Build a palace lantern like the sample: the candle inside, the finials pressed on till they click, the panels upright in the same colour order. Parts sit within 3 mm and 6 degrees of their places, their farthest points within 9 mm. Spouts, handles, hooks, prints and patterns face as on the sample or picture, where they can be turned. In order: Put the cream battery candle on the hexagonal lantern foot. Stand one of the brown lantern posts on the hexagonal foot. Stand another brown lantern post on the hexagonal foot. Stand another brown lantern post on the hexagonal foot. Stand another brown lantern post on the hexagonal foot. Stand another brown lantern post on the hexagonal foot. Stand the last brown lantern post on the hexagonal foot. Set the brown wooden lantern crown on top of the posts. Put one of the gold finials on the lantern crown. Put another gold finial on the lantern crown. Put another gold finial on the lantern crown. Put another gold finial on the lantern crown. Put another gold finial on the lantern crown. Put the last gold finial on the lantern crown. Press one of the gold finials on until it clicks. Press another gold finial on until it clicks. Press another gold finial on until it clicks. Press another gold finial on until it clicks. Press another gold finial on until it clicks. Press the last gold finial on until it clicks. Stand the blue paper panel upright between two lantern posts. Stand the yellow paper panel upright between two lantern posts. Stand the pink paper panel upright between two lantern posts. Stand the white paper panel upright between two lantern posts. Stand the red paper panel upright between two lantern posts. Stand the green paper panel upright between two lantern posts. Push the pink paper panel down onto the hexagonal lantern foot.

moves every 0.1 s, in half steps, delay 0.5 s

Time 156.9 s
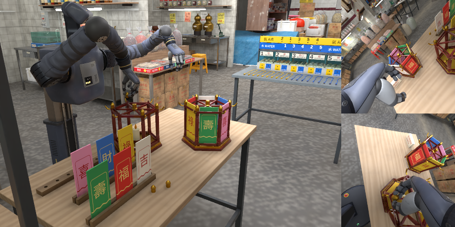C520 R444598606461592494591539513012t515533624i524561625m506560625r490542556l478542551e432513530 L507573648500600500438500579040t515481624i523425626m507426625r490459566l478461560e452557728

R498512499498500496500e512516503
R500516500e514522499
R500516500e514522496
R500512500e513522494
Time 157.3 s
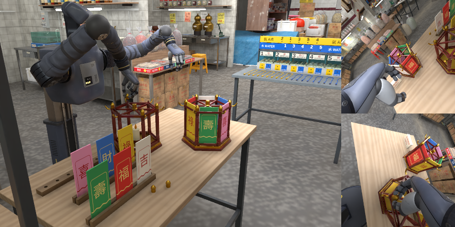C520 R444600605467594490593534511012t515533624i524561625m506560625r490542556l478542551e432511534 L507573648500600500438500579040t515481624i523425626m507426625r490459566l478461560e452557728

Re509514496
hold
hold
hold
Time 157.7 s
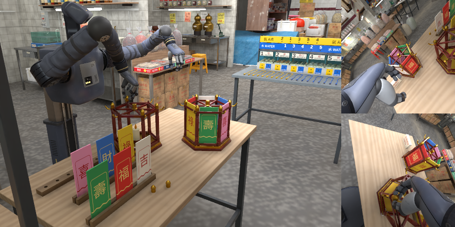C520 R444602605470595489594532510012t515533624i524561625m506560625r490542556l478542551e434513534 L507573648500600500438500579040t515481624i523425626m507426625r490459566l478461560e452557728

Rt500505499i499497499m500497499e502508497
Rt500501500i500499500m500499500e507514492
R500498500t500498500i500502500m500502500e508518491
Rt500498500i500503500m500503500e507516492
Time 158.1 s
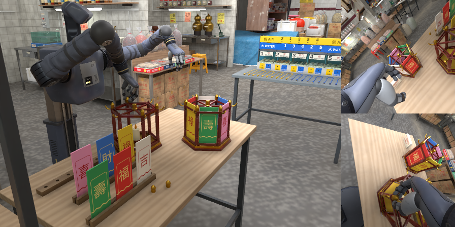C520 R444604605470595489594532510012t515533624i524561625m506560625r490542556l478542551e436516534 L507573648500600500438500579040t515481624i523425626m507426625r490459566l478461560e452557728

Rt500497500i500504500m500504500
Rt500492500i500508500m500509500r500499502l500499501
Rt500489500i500510500m500512500r500498506l500499504
R500496500r500499505l500499503
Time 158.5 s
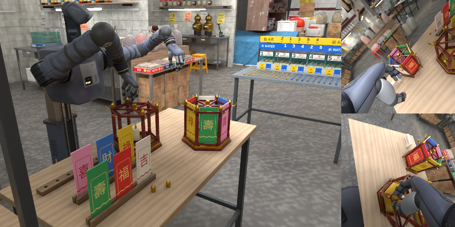C520 R444604605469595489594532510014t515532624i524561625m506560625r490542556l478542551e436518533 L507573648500600500438500579040t515481624i523425626m507426625r490459566l478461560e452557728

R500482500l501499505
R499466497r500500502
R502442489r500500502l500500503
R506428478500502500500r500500502l500500502
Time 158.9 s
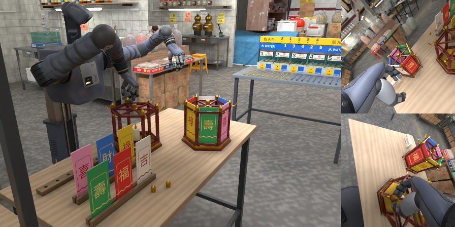C520 R444604605470595489594532510026t515526624i524568625m506567625r490541557l478541552e437520532 L507573648500600500438500579040t515481624i523425626m507426625r490459566l478461560e452558728

R515448446502508501500r500500502
R527476414502510501500r500500502
R531498398503512502500r500500502l501500501
R532506396502512504500r500500502
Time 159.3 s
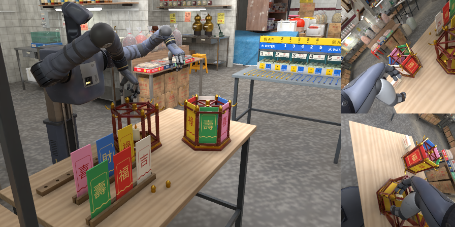C520 R444598605470595489594532510039t515519624i524574625m506574625r490541562l478540557e436519531 L507573648500600500438500579040t515481624i523425626m507426625r490459566l478461560e452558728

R531508398501512503500e452524419
R531508398500512500500l500499501e448522426
R530508400500512500500e447526432
R531510398502512501500e449530440
